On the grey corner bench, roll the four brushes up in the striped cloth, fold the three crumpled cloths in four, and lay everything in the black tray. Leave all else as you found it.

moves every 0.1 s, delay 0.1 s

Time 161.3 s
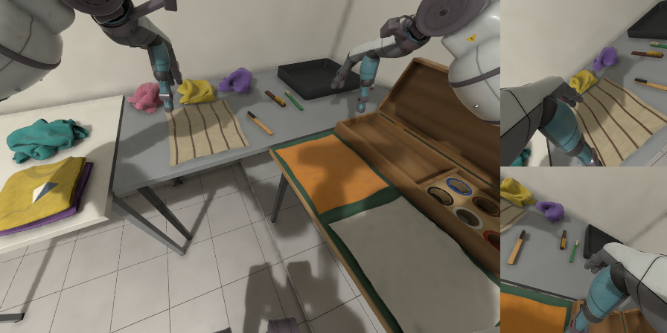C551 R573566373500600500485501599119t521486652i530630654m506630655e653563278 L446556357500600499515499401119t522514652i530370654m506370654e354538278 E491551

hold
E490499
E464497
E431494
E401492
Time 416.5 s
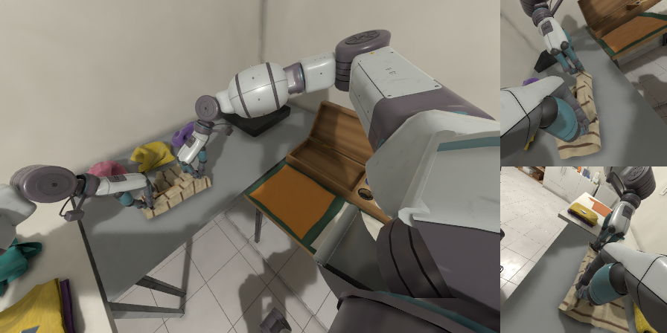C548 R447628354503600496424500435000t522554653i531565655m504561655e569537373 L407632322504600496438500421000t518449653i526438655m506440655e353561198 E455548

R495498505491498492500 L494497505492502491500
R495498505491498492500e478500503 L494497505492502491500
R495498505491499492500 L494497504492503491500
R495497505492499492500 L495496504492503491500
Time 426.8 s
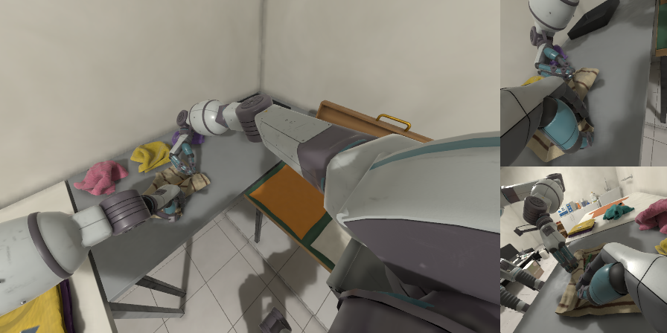C548 R433641370554556437424500435000t522554653i531565655m504561655e503573363 L429648324499600500500500400029t522468653i530418654m506419655e357561213 E455548

L498503501t499496500i500504500m500505500
L498503501t499496500i500504500m500505500
L497503500t499495500i500504500m500505500
Lt499494500i500504500m500506500
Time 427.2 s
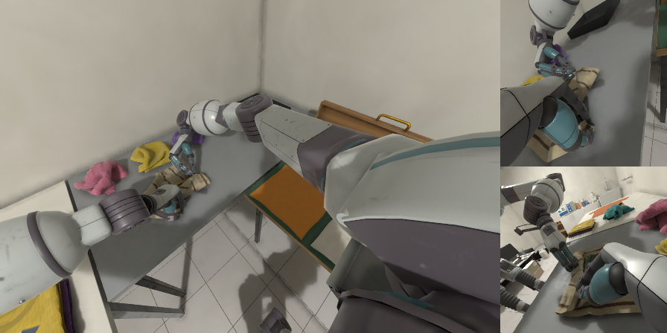C548 R433641370554556437424500435000t522554653i531565655m504561655e503573363 L428648324500600500500500400021t522466653i530423654m506425655e357561213 E455548

L498503500t499494500i500505500m500506500
Lt499494499i500505500m500506499
Lt499493499i500505500m500506499
Lt499494500i500505500m500505500
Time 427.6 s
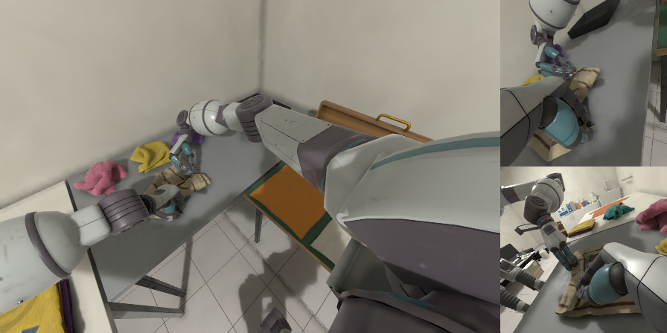C548 R433641370554556437424500435000t522554653i531565655m504561655e503573363 L428648324500600500500500400010t522461654i530429655m506432655e356561212 E455548

Lt499495500i500505500m500505500
Lt500493500i500506500m500505500
Lt500492499i500506499
Lt500491499i500505499
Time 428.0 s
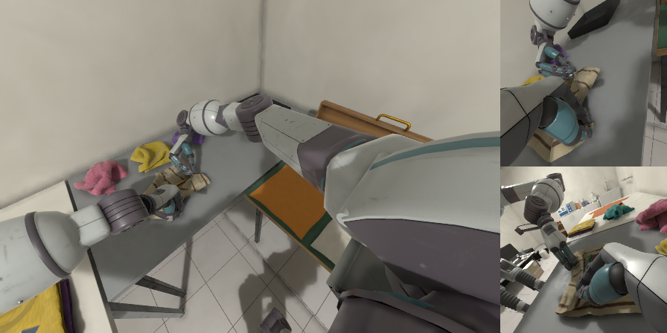C548 R433641370554556437424500434000t522554653i531565655m504561655e503573363 L428648324500600500500500400001t522457654i530435655m506437655e356561212 E455548

L499503500t500491499
Lt500489497i499506498m500504498
Lt502476491i499516493m501508495
Lt504464484i498525489m501512493
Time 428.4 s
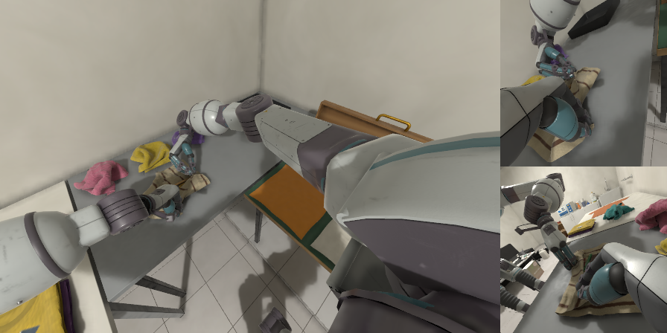C548 R433641370554556437424500435000t522554653i531565655m504561655e503573363 L428648324500600500500500400000t522454655i530436655m505439655e356561212 E455548

Lt504462483i498526488m501512494
hold
Lm503508495
Lm503508495
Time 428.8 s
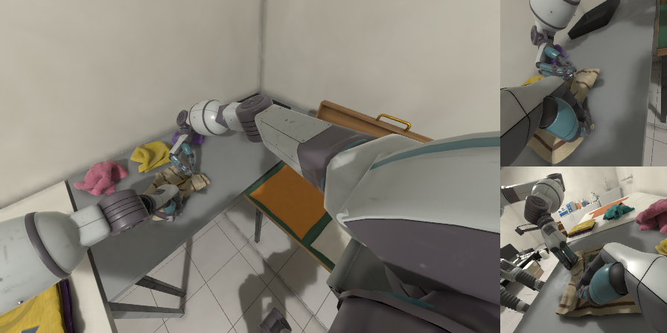C548 R433641369554556437424500435000t522554653i531565655m504561655e503573363 L428648324500600500500500400000t521451654i529438655m504443653e356561212 E455548

R499500500 L498500500500501499500
R499499499 L497496499500503498500
R498498498501500501500 L494489499500506498500
R497497496 L491482499500509497500
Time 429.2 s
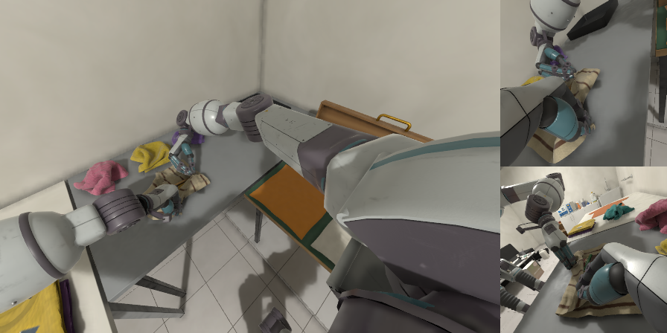C548 R433641369554556437424500435000t522554653i531565655m504561655e504573363 L427647324501600500497500400000t522451654i530438655m507441654e356560211 E455548

R497496494501500501500 L490480499499510496500
R497497495501500501500 L489481499499510496500
R497497496501500501500 L489484500499510495500e497471496
R498498497501501501500 L489488501498510494500
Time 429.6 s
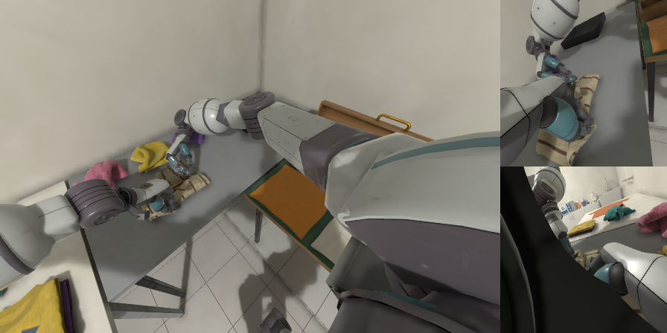C548 R431640367553558438425500434000t522554653i531565655m504561655e506571364 L422639324507600499480500402000t522451654i530438655m507441654e354547207 E455548

R499497498501501501500 L488489502497509493500
R500498498501500501500 L489491502496508492500
R499497497501500501500 L488492503496507491500
R499498497501500501500 L488493503496508491500
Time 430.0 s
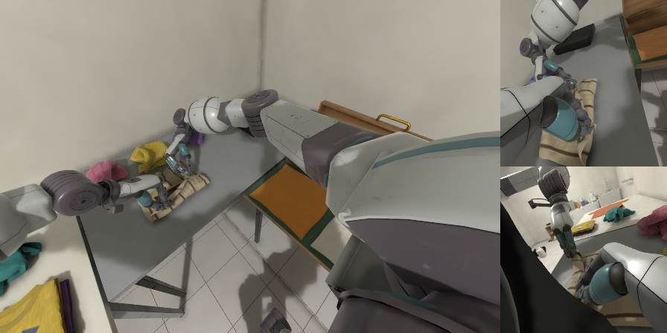C548 R430639366552560439424500435000t522554653i531565655m504561655e508570365 L418635324516599493470499405000t522451654i530438655m507442654e353541207 E455548

R499498498501500501500 L488494503496508491500
R499498498501500501500 L489494504496508490500
R500498498501500501500 L489495504495508490500
R500498498501500501500 L489495504495508491500
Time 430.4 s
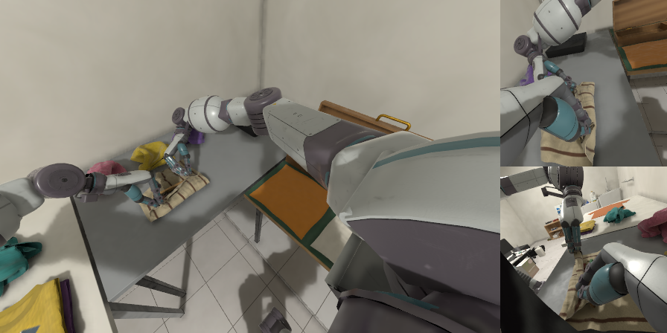C548 R430638365551562440424500435000t522554653i531565655m504561655e510568367 L413632326529594484458498410000t522451654i530438655m508442654e354549207 E455548

R500498498501500501500 L490496504496508491500
R500498498501500501500 L490497505496508491500e505515513
R500499499501500501500 L490499505496507492500
R500499499501500501500 L491499505496507493500
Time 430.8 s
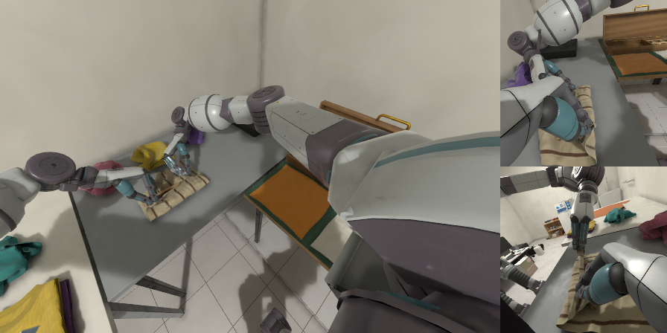C548 R430637364551563441424500434000t522554653i531565655m504561655e512568367 L410630327538589476448499414000t522451654i530438655m508442653e355555210 E455548

L493501504497506494500
R501499500 L495500503498504496500
L497500502499502497500
hold
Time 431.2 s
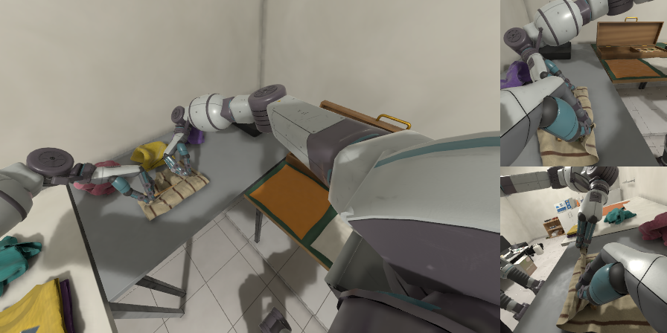C548 R430637364550564442424500435000t522554653i531565655m504561655e513567367 L407630328543585470442500418000t522451654i530438655m508442653e357559216 E455548

hold
hold
hold
L495501502498501499500
R499501501501500500500 L490502505497502497500
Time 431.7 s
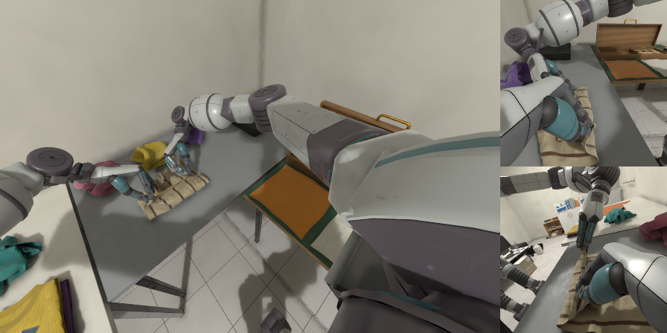C548 R430637364550564442424500435000t522554653i531565655m504561655e513567368 L407630328544585470442501418000t522451654i530438655m508442653e358560216 E455548

R498501502 L486504508495503494500
R498502503 L484506510493503492500e512511526
R498502504 L482507511493503491500e514510530
R498503504 L483507510493503492500
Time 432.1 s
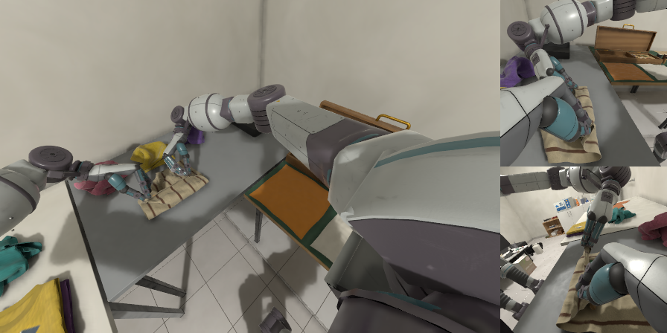C548 R430637365550564442424500435000t522554653i531565655m504561655e512567367 L402631331549579463440500420000t522451654i530438655m508442653e361564224 E455548

R498503503 L485509509494503493500
R498503503 L487510508495503494500
R497504503 L488512508496502496500
R497505503 L489514508497501497500
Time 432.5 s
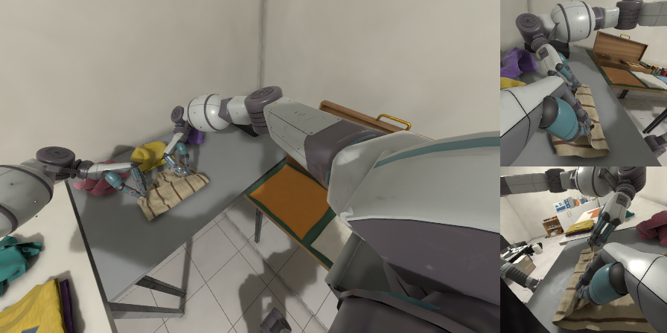C548 R429639366550564442424500435000t522554653i531565655m504561655e509568366 L395634335556568454436500423000t520450653i530438655m508445651e370570239 E455548

R497505503 L491515506498501498500e518517520
R498504503 L493514505498501499500e517515518
R498504502 L496511504498501499500
R499503501 L497507503
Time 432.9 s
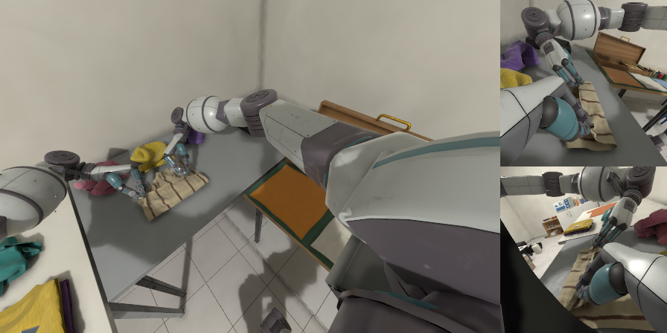C548 R428641368550564442424500435000t522554653i531565655m504561655e506570365 L391640337558565451436500423000t521450654i530438655m508445651e377576247 E455548

hold
hold
hold
hold
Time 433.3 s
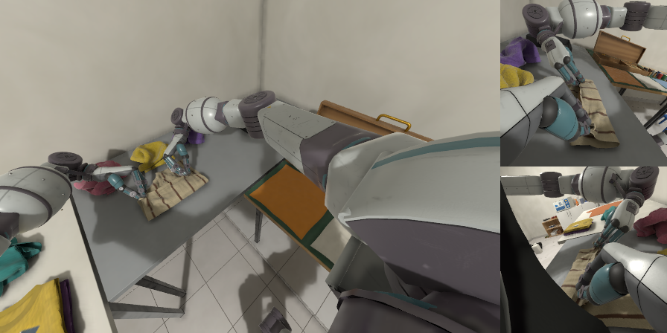C548 R427641368550564442424500435000t522554653i531565655m504561655e505570364 L391641338558564450435500424000t521450654i530438655m508445651e378576248 E455548

R499502502501501501500 L499502501
R498504504502501502500 L497504502501500501500
R498505504 L497504502502500502500
R498504503502500501500 L496503502
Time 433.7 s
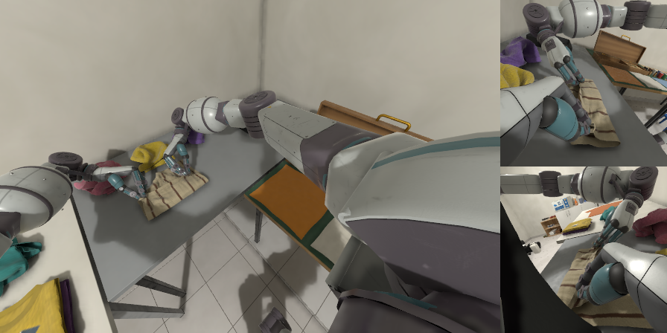C548 R427642369549566443424500435000t522554653i531565655m504561655e506570364 L390642338558565451435500424000t521450654i530438655m508445651e379577249 E455548

R498503502 L497502501501500501500
R499501501501500501500
hold
hold
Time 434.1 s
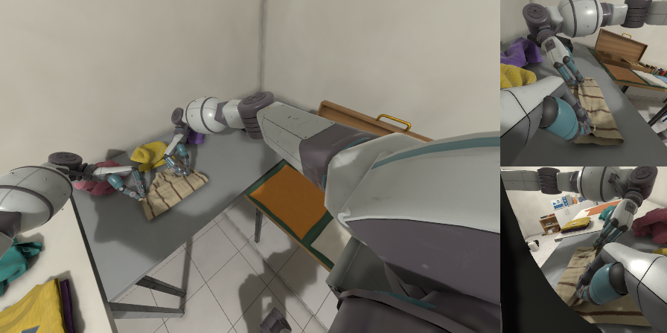C548 R426643369548568444424500435000t522554653i531565655m504561655e505571364 L389643339557567452435500424000t521450654i530438655m508445651e379577249 E455548

Rt502523490i498484493m502492495 Lt505465484
Rt501514494i498491496m502497497 Lt504475489i499513495m499500499
Rt500498499i499503499m501508499 Lt502495497i500499499m499487503
Rt499486500i500510499m501514500 Lt501509500i500487500m499483503
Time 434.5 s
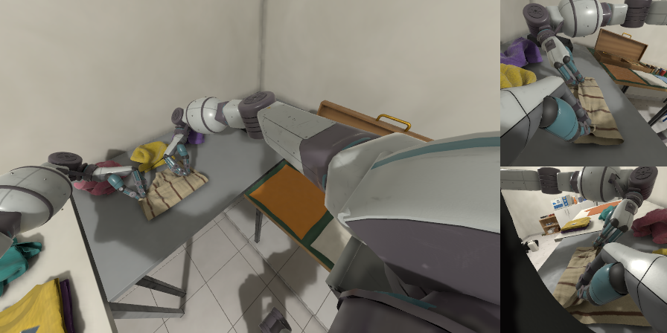C548 R426643369548568444424500435000t522554653i531566655m505563655e505571364 L389643339557567452435500424000t520451653i529438655m507444651e379577249 E455548

Rt499484501i500510500m500515500 Lt501511500i500484501m499486503
Rt500487501i499508501 Lt502511500i500486498m499488501
Rt500495500m500503499 Lt500505500i500493499
Lt500501500i500499499
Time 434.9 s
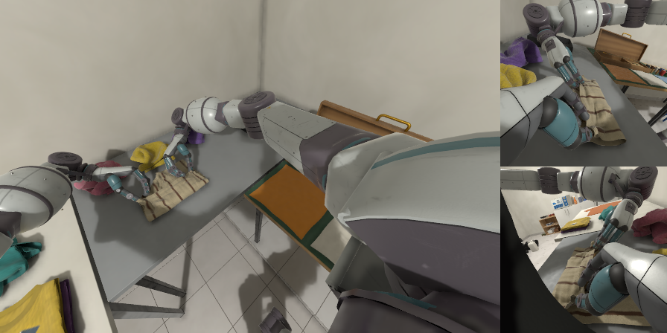C548 R426643369548568444424500435018t521539653i530576655m506578655e505571364 L389643339557567452435500424018t521462653i530422654m506426654e379577249 E455548

Rm500499500 Lt500499500i500501500
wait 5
R499497507501500501500t500496500i500504500m500504500 L495498502501500502500t500504500i500496500m500496500
R498495514503501503500t500493500i500508500m500507500 L489495504503498504500t500508500i500492500m500492500
R499491517505504504500t500492500i500508500m500508500 L487491502504495506500t500508500i500492500m500492500
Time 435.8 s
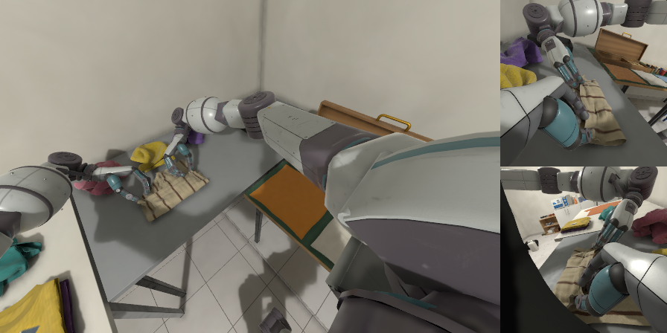C548 R426643370548568444424500435020t521538653i530578655m506578654e505570364 L388643339556568452435500424020t521462653i530422654m505422654e379576249 E455548

R503489515507507504500e527482513 L488489497505493508500
R505486512509510505500 L490486494506491509500
R506485509509512505500 L493485493506489509500e469483454
R506486507509512505500 L494486492505488509500e473482454
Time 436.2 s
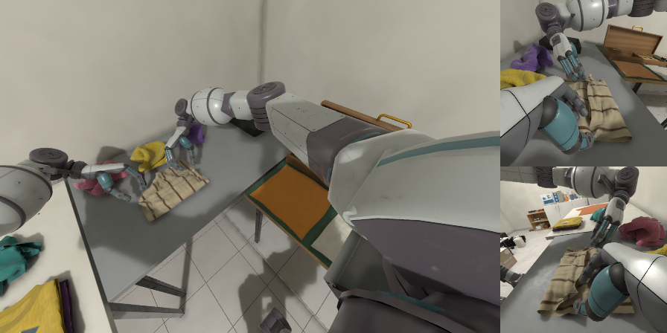C548 R426639377538576448418501442035t521530653i530586655m506586654e514564368 L383639339552576462443498418036t521470653i530414654m505414654e370571238 E455548

R506487506509512506500 L494487493505488509500e477483456
R505487505509513506500 L495488493506488508500e480484458
R506489505509513505500 L496489493506488508500
R505488504509513505500 L496489493505488509500
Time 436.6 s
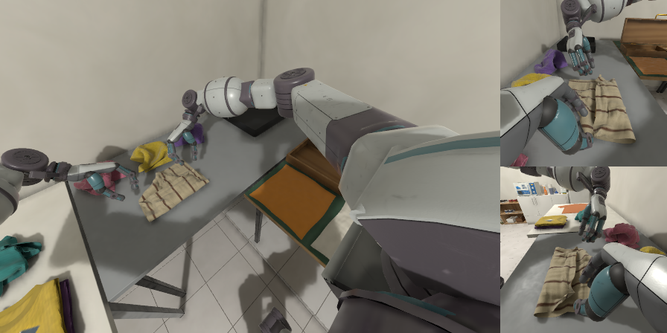C548 R428634380524585453409502458035t521530653i530586655m506586654e533557374 L381634337546585476458498409036t521470653i530414654m505414654e360564220 E455548

R506491503509513504500 L496490493504488509500
R506492503508513503500 L497492493503487508500
R506494502508513501500e528482501 L497493494501487508500
R506494502508513500500 L498494493500487508500
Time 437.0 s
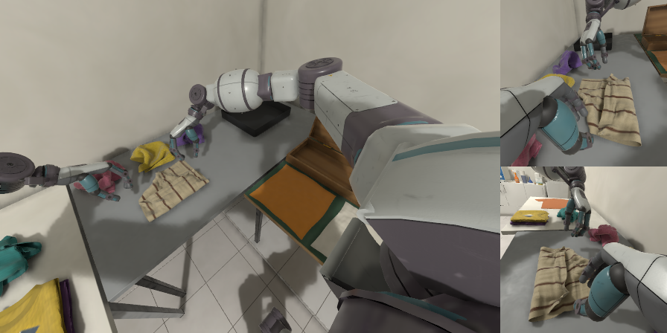C548 R430630382511592461403502476035t521530653i530586655m506586654e549551375 L379630335538592489475498403036t521470653i530414654m505414654e354556206 E455548

R506493502509513499500 L499493493500487508500e495468485
R507494501508513499500 L500494492500487508500
R506493500508514500500 L501493492500487509500
R507496500509514500500 L502496491499486509500
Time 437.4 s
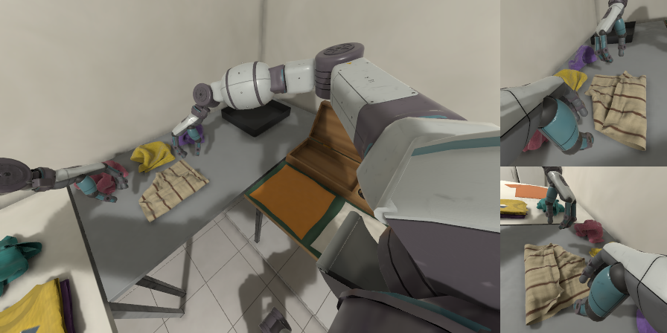C548 R432628383505596471400504496035t521530653i530586655m506586654e559543375 L378628332528596495495497400036t521470653i530414654m505414654e352544200 E455548

R507495499509513500500 L501494492499486508500
R507495499509513499500 L502495491499487508500
R507496498508513499500 L503496491499487508500e501482499
R507496497508513499500e507482497 L504497491500487508500e500487497
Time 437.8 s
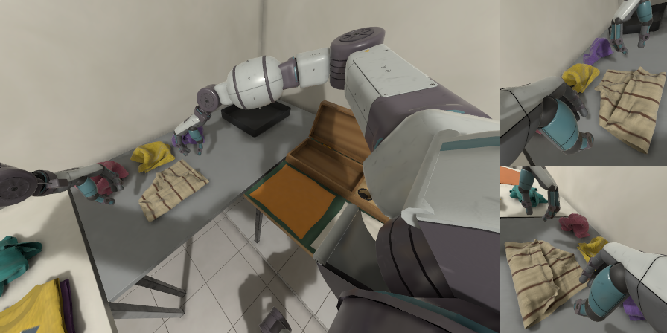C548 R435626383501599484402504519035t521530653i530586655m506586654e567533373 L378626328515599499518496402036t521470653i530414654m505414654e352530197 E455548

R507498497508513499500e506485498 L504498491499487508500
R506497497508512500500 L504497492499488508500
R505499497507510500500 L503498494499490507500
R504499498505508500500 L502499496500492505500
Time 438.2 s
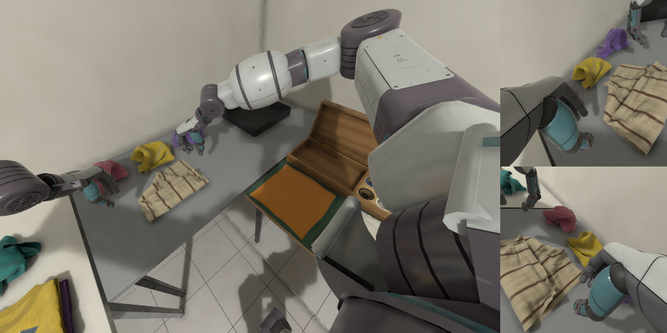C548 R438624382500600494406502535035t521530653i530586655m506586654e570528373 L379624324506600500534498406036t521470653i530414654m505414654e352528196 E455548

R503500499503506499500 L502500497500495504500
L501501498500497502500
hold
hold
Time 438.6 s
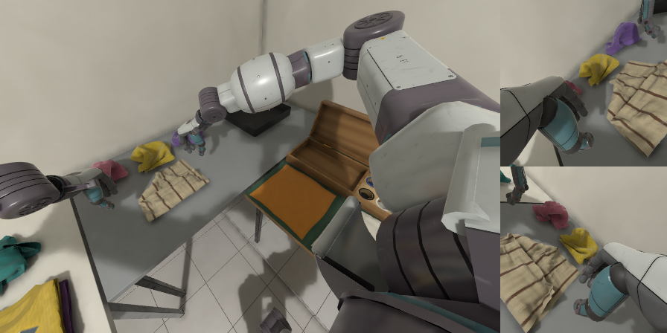C548 R439624382500600499410501543035t521530653i530586655m506586654e571529372 L379624323500600500542500409036t521470653i530414654m505414654e352529196 E455548

hold
R499500497501501500500t500499500i500502499m500501500
R496500492501502501500t500495500i500505499m500505500
R493501487500503501500t500492500i500508500m500508500
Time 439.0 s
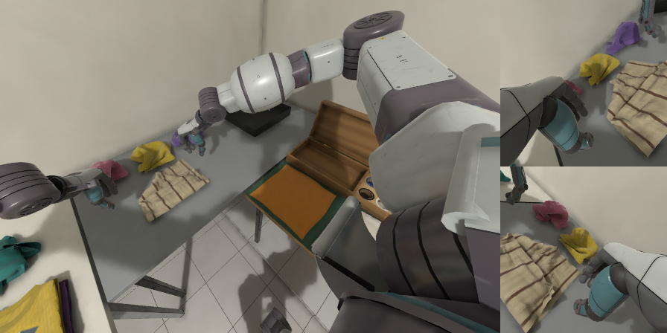C548 R439624381500600500410500544037t521529653i530587654m506587654e570529372 L380624323500600500542500409036t521470653i530414654m505414654e352529196 E455548

R492501484500503501500t500490500i500510500m500510500
R492502483501504500500t500489500i500511500m500511500e489500502
R492502482501504500500t500489500i500511500m500511500
R491502482501504501500t501489500i500511500m500511500
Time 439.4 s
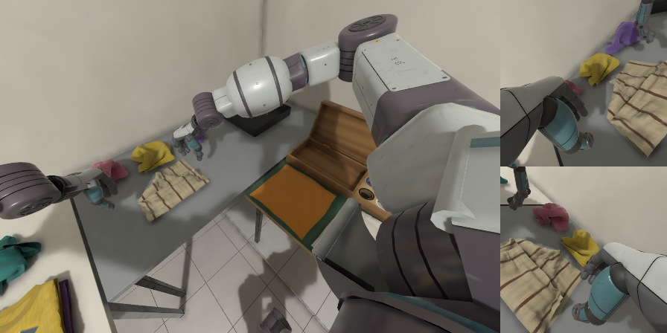C548 R435625374499600501413499548062t521517653i530600654m505600654e566530373 L379624323500600500542500409036t521470653i530414654m505414654e352529197 E455548

R492504483500504501500t501489500i500510500m500510500
R492503483500504501500t500489500i500510500m500510500
R492503484501504501500t500490500i500509500m500509500
R493504484501504500500e486502502
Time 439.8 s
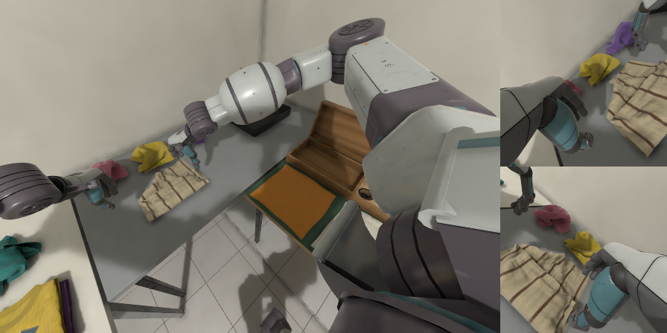C548 R432626368498600501415498553086t521505653i530612654m505612655e563532374 L379624323500600500542500409036t521470653i530414654m505414654e352529197 E455548

R493504484500504500500e486501502
R492503484500504501500e484503501
R493505484501504501500
R492504484501504501500
